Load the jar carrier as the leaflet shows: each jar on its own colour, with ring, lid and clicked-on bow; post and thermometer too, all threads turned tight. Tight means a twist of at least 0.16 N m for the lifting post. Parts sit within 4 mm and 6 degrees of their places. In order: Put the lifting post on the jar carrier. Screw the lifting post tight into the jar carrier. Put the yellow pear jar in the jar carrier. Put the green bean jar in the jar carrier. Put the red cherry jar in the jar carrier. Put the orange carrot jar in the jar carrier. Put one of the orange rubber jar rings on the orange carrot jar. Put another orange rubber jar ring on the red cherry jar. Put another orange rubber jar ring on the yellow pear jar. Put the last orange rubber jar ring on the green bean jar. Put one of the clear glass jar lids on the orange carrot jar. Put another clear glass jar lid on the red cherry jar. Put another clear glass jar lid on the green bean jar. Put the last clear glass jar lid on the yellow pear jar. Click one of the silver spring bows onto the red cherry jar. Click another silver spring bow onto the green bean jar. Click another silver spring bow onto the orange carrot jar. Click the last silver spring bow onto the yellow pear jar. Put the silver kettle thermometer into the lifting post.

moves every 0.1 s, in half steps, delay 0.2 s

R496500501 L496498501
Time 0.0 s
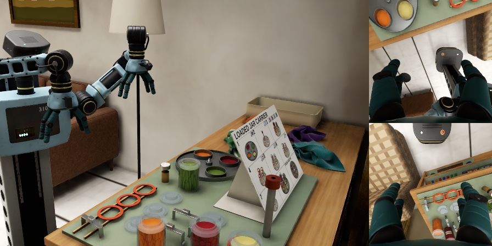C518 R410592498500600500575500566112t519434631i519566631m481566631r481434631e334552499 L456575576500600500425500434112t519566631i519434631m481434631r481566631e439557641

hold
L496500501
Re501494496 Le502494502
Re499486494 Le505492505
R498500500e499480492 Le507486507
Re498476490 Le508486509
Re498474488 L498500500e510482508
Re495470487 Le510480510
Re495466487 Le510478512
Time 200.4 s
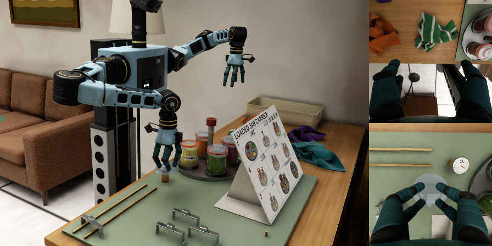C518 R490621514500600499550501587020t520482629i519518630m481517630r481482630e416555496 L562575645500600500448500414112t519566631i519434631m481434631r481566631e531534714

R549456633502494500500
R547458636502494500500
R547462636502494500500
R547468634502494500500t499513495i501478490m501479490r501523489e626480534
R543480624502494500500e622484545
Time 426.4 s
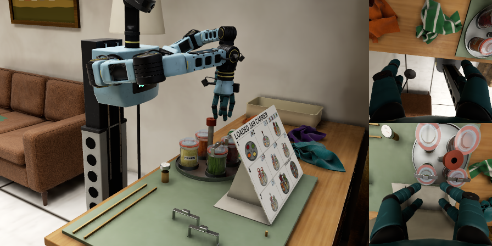C518 R539588551500600500542500591034t518475631i519525631m481525631r481475631e473542510 L548575654500600500459500409112t519566631i519434631m481434631r481566631e513534718

B478453578
B477452582
B476450584
B476450584
B477450583
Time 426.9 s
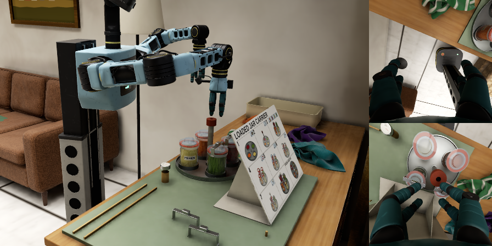C518 R534588564500600500516500599034t518475631i519525631m481525631r481475631e482542508 L516575666500600500485500401112t519566631i519434631m481434631r481566631e466534718

B477452580
R500500498 B478455576
B480459570
B482463562
B484468554
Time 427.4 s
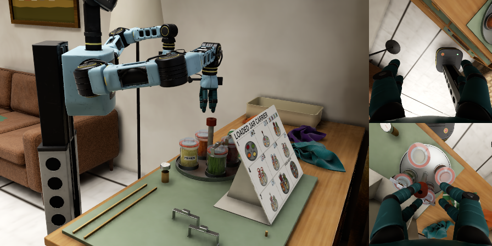C518 R526589575499600500490500599034t518475631i519525631m481525631r481475631e491542507 L483575668500600500511500401112t519566631i519434631m481434631r481566631e416534704

B487474544
B490480534
B493487522
B496494511
hold
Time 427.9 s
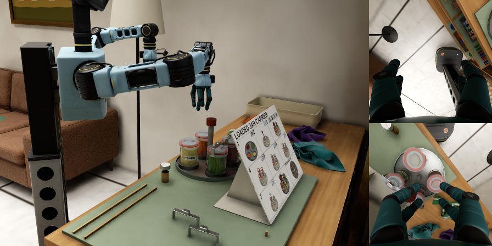C518 R519588581499600500471500596034t518475631i519525631m481525631r481475631e497542509 L459575665500600500530500404112t519566631i519434631m481434631r481566631e388534688

hold
hold
hold
hold
R492504477500496500500
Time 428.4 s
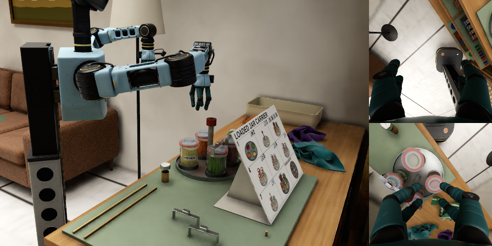C518 R519589582499600500470500595034t518475631i519525631m481525631r481475631e498542509 L457576665500600500531500405112t519566631i519434631m481434631r481566631e385534687

R486510456500492500500
R476518425500486500500
R469524400500482500500
R465530378500478500500
R463532366500476500500
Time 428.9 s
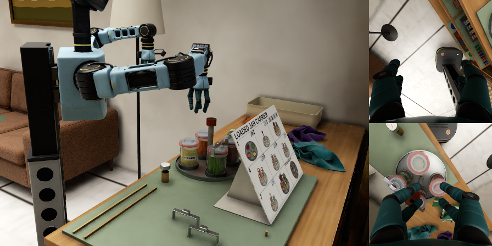C518 R516590575500600500466500594034t518475631i519525631m481525631r481475631e498543503 L457576665500600499531499405112t519566631i519434631m481434631r481566631e385534687

R464534360500474502500e454520370
R466536360498474502500
R470536359498474502500
R474536358498472500500
R478536358498472500500
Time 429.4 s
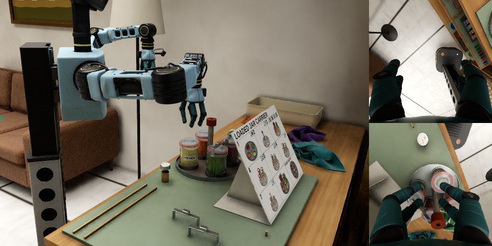C518 R510597549500600501451499587034t518475631i519525631m481525631r481475631e491547477 L457575665500600499531499405112t519566631i519434631m481434631r481566631e385534687

R480536357498472500500
R484536357498474502500
R488536356498474502500
R492536355496474501500
R494536357496474501500
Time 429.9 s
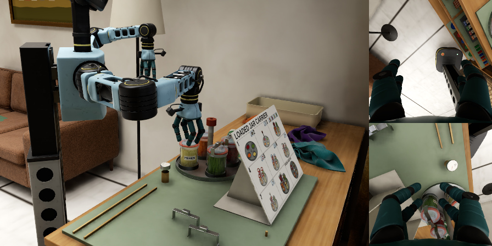C518 R506604521500600502435499576034t518475631i519525631m481525631r481475631e472552455 L457575665500600500531500405112t519566631i519434631m481434631r481566631e385534687

R498538356498474500500
R500540358498474500500e400508467
R505546359498474498500e412510475 Le502500500
R506552365498476498500
R508564379498478498500
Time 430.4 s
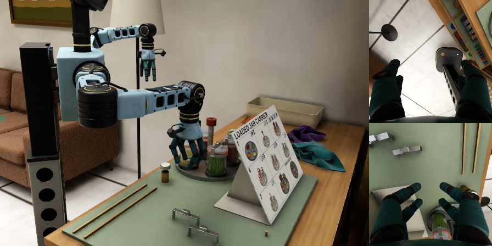C518 R506612493500600501423499563034t518475631i519525631m481525631r481475631e450554443 L457575665500600500531500405112t519566631i519434631m481434631r481566631e385534687

R508572399498482500500
R507568428498486498500
R502558457
R500538480
hold
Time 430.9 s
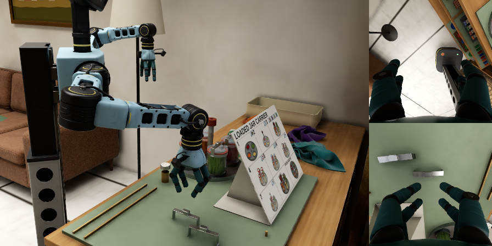C518 R508625472500600501415499552034t518475631i519525631m481525631r481475631e440555441 L457575665500600500531500405112t519566631i519434631m481434631r481566631e385534687

hold
hold
R498500498
hold
hold
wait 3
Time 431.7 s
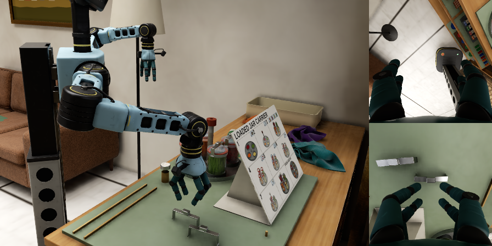C518 R508629470500600500414500552034t518475631i519525631m481525631r481475631e440555441 L457575665500600500531500405112t519566631i519434631m481434631r481566631e385534687

R498498502
R499498504
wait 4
R496512501500498500500
R496524501
R496538501
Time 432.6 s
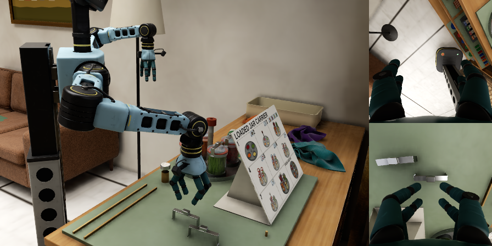C518 R508629471500600500414500552034t518475631i519525631m481525631r481475631e440555441 L457575665500600500531500405112t519566631i519434631m481434631r481566631e385534687

R498544500498498500500
R498542500
R498534500
R498520500500500500500
hold
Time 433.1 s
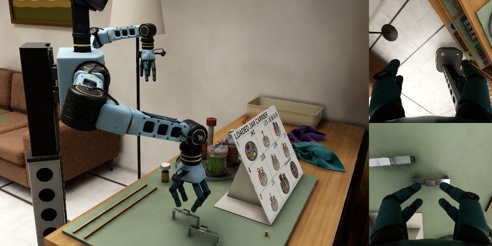C518 R508636471500600500414500550034t518475631i519525631m481525631r481475631e442555441 L457575665500600500531500405112t519566631i519434631m481434631r481566631e385534687

hold
Rt500505500i500494500m500494500r500506500
Rt500511500i500488500m500488500r500512500
Rt500511500i500489500m500489500r500511500
R500502498t500503499i500492498m500494498r500506498
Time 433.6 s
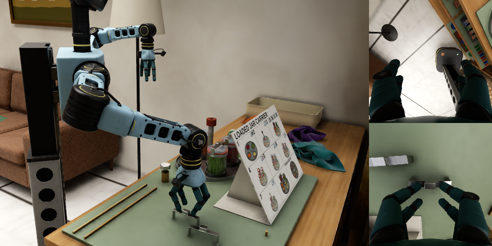C518 R508638471500600500414500550032t518476631i519524631m481524631r481476631e443555442 L457575665500600500531500405112t519566631i519434631m481434631r481566631e385534687

Rt500507496i500486494m500489494r500511494
Rt500512494i500479489m500482490r500518490
Rt500514494i500478490m500482491r500518491
Rt500516495i500477490m500486494r500514494
Rt500515494
